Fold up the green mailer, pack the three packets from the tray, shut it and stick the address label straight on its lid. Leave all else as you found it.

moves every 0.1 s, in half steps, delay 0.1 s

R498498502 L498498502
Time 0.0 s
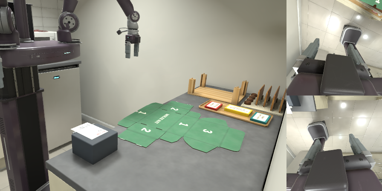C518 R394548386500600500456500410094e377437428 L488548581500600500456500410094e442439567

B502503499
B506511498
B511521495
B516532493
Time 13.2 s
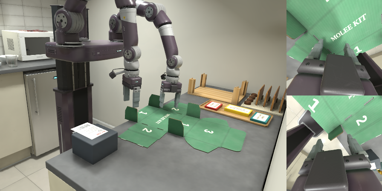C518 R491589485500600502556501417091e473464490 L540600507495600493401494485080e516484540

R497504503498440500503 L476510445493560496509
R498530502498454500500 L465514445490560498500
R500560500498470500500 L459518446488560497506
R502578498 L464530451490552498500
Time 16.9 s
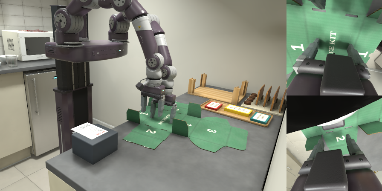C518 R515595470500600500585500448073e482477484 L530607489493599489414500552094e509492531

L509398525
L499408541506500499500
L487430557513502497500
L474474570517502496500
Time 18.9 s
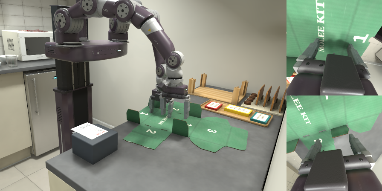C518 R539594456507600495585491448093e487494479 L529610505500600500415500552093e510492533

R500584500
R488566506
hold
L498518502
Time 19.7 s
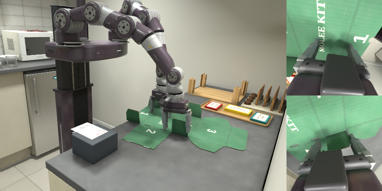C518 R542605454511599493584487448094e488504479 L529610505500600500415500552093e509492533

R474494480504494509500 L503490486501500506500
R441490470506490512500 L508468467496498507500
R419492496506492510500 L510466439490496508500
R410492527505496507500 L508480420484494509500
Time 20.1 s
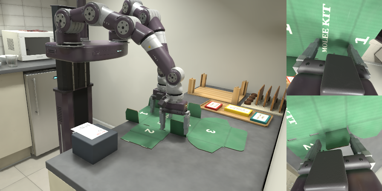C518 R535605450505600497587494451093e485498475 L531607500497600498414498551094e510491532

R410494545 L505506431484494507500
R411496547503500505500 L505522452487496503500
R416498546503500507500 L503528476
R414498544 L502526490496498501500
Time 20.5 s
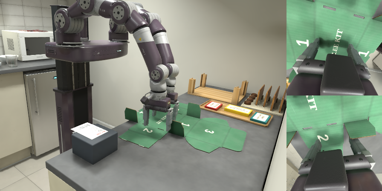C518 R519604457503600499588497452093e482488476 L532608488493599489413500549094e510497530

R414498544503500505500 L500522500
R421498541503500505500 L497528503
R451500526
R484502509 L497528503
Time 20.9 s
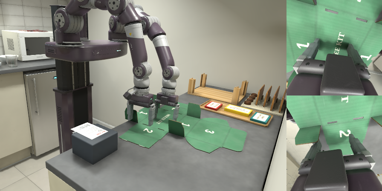C518 R501603467500600500588500452093e478481478 L533610486493599487412500548093e510501530

hold
hold
hold
hold
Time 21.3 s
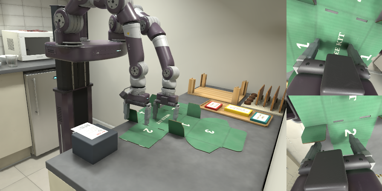C518 R498603468499600500588501452093e478480479 L533610486494599488412500548093e510501530

hold
R505500497
hold
hold
hold
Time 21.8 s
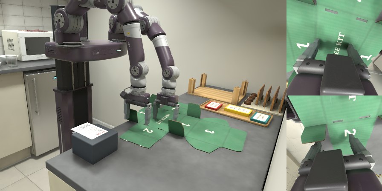C518 R499603468499600500588501452093e478480478 L533610486494599488412500548093e510501530

R476504515500504500500
R451506534500506500500
R453508545500506500500
R471510547500504500500
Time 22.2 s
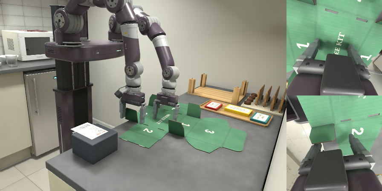C518 R492604472499600500586501450093e477479480 L533610486494599488412500548093e510501530

R498514547
R518514539500502500500
R527508518
R527502498
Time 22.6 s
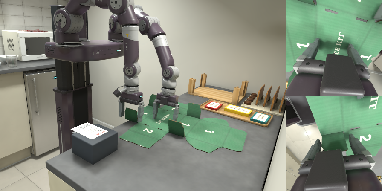C518 R492606481500600500585500448093e479480486 L533610486494599488412500548093e510501530

R525488491
R523476491
R531464489
R536462486
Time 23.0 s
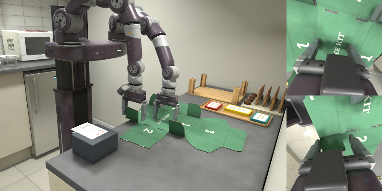C518 R496602480498600501585502448094e479477487 L533609486494599488412500548094e510501530

R529474488
hold
R514500493
L495528505
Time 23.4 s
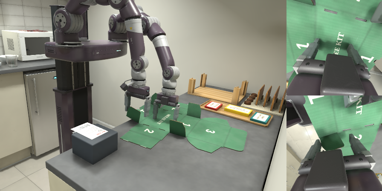C518 R498598480498600501585502448094e479475487 L533610486494599487412500548094e511501530

hold
R516500491499498496500
R526492485
R535486479499496496500
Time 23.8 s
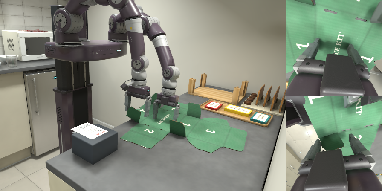C518 R499598479497600501586503448094e479475487 L533610486494599487412500548094e511501530

R543484473
R543488475
R531496480
hold
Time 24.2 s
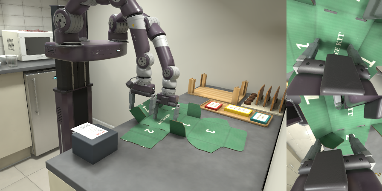C518 R504594476497600502586504450094e480473486 L533610486494599487412500548094e511501530

hold
R526504483
R541500474497500493490
R550500470
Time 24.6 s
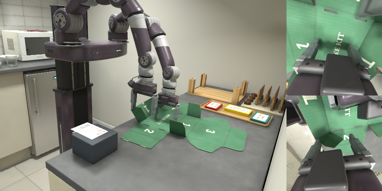C518 R508592474496600502586504450085e480474485 L533610486494599487412500548094e511501530

R549508472495500493489
R547512476
R541512481
R530514486
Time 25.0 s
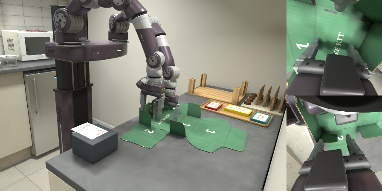C518 R516593470497600501586503450075e482478484 L533610486494599488412500548094e511501530

R518516492
R514516493
hold
hold
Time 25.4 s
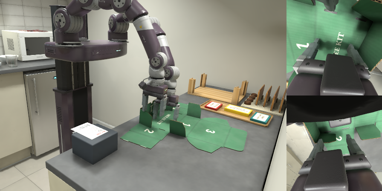C518 R516593470496600502586504450075e483479483 L533610486494599487412500548094e511501530

R510514494 L496488509
R507514495 L497446514
L506408510
R500514500 L500400516
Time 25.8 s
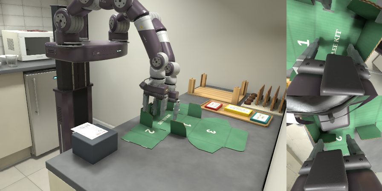C518 R517593469496600502586504450075e483478483 L533600488493599487412500548094e510490532

L486406526507502497500
L469426536513502497500
L455472545519504496500
L450520548521504497500
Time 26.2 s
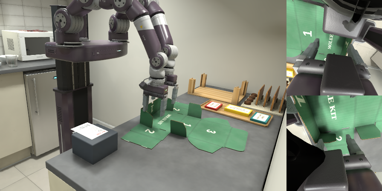C518 R517593469497600501586503450074e483478484 L527586494495600494413499549094e506475534

L467564529515502497500
L492588508
L509594496
L516588493
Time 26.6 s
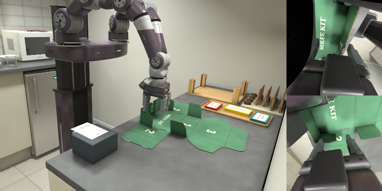C518 R517593469497600501586503450074e483478484 L524602498496600501413496550094e505487530

L512564494
R505512497497500493508 L507536497
R522490483 L502520498
R542472467495500493505 L502524498
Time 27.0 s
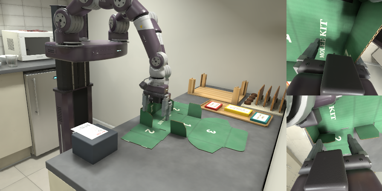C518 R519592468498600501586502450082e483478483 L526610497498600500413498550093e506495529

R571472451494500488500 L502524500
R588488446494500488506 L502524502503502505500
R593502443494500490500
R588514446494502490500
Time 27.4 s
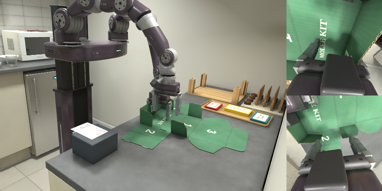C518 R535588458505600497586494450094e485485480 L526610497501600499413501550093e506495529

R557544466495502493500 L500522502
R524572485497500495500
R507586495
R500582498
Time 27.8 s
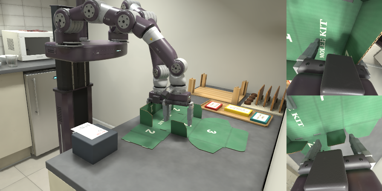C518 R542601453508600495586491450094e488502479 L526610497501600499413501550093e506495529

R500556498
R500522498
hold
hold
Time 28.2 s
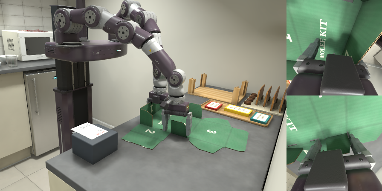C518 R542608454509600495586490450094e487508479 L526610497501600499413501550093e506495529

hold
hold
R503504497
hold
hold
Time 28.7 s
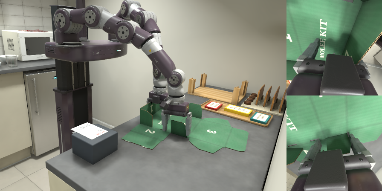C518 R542608453509599495586490450094e487508479 L526610497501600499413501550093e506495529

R505502497
hold
R502502498
R498504502
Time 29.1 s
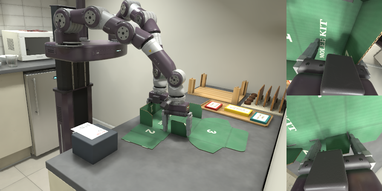C518 R542608453509599495586490450094e487509479 L526610497501600499413501550093e506495529

R493504505
R490496508
R485486511
R478476514503500505500
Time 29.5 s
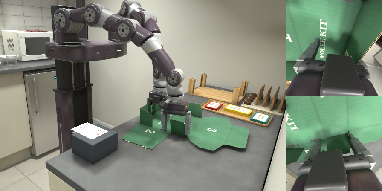C518 R541606454510599494586488450094e487503479 L526610497501600499413501550093e506495529

R469468518504500509500
R460468524506500512500
R453470528507500514500
R455482525509500514500
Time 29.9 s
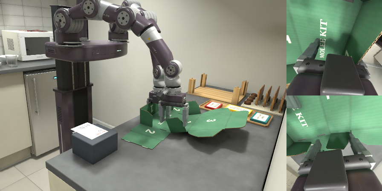C518 R537598457508600495586491450094e487495480 L526610497501600499413501550093e506495529

R470500516
hold
R487514505
hold
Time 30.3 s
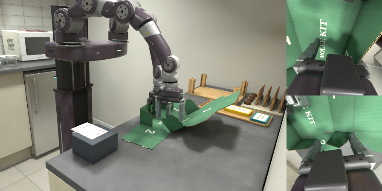C518 R534595459506600497586493450094e486489480 L526610497501600499413501550093e506495529

R477510509
R462502516508500512500
R448498521509500514490
R446502522
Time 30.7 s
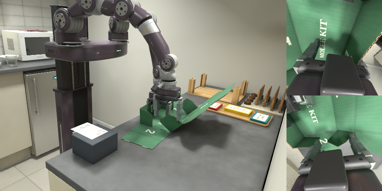C518 R530593461504600498586495450090e485486480 L526610497501600499413501550093e506495529

R448510523504500509489
R452512522
R464514514505500507500
R478520507
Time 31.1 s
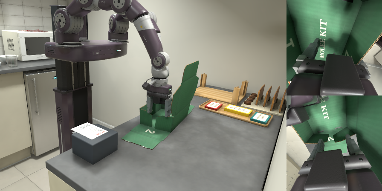C518 R521592465503600499587497450072e482479482 L526610497501600499413502550094e506495529

R485526511505500507496
R490526518
R496522518
hold
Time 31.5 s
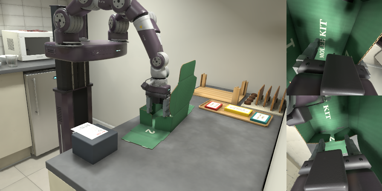C518 R521593466502600499587498450066e483479482 L526610497501600499413502550094e506495529

hold
hold
L496482507
L495442513
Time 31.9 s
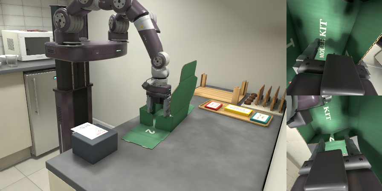C518 R521592466501600499587498450066e483479483 L526610497501600499413502550094e506495529

L503408521
L508400535503498505500
L520404548501490504500
L534418559501476504500
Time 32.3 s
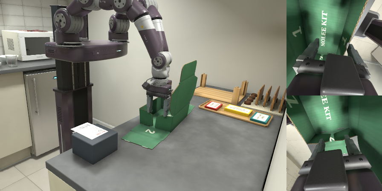C518 R521592466501600500587499450067e483479483 L528590504498600500412498548094e506475536

R490524508 L549450573500450502500
L559482583500428502500
L565498591500416502500
L568504589498414502500
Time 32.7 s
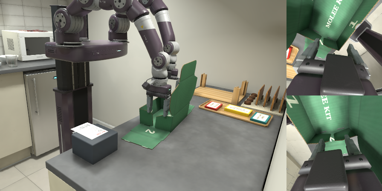C518 R521592466500600500587499450067e483479483 L539584520496600497400496503094e514468547

L564514580500418502500
L560526571502422500500
L556540560502430500500
L554548551502434500500
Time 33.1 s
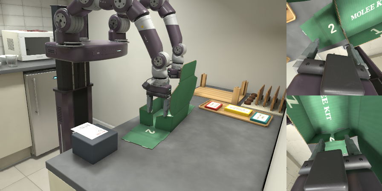C518 R521592466500600500587499450067e483479483 L552589535497600495414495450094e523473557

L553554547504436501500
L549558544504438499500
L541568534504450499500
L529572525502464498500
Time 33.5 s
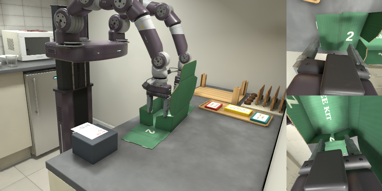C518 R521592466500600500587499450067e483479483 L563602544497600496443496418094e531485561

L515558514500480498500
L505536505
L500516500
hold
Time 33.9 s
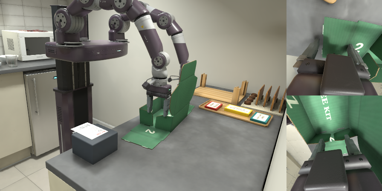C518 R521592467501600500587499450067e483479483 L565610545498600497450496413094e533493562

hold
L498506491498494502500
L493504484498490502500
L490504481
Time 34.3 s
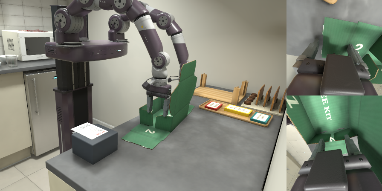C518 R521592467500600500587500450067e483479483 L565610545499600497454497411094e533493561

L489504483499498504500
L492498488504500509500
L495490493509500516500
L495484493518500519500
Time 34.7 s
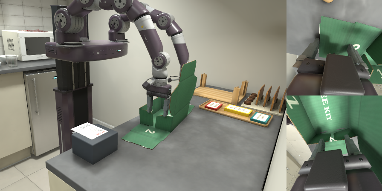C518 R521592467500600500587500450067e483479483 L564610543493600501455498411094e533494559

L496480491525500518500
L492470488519500515500
L491460484507500514500
L488446479493500513500
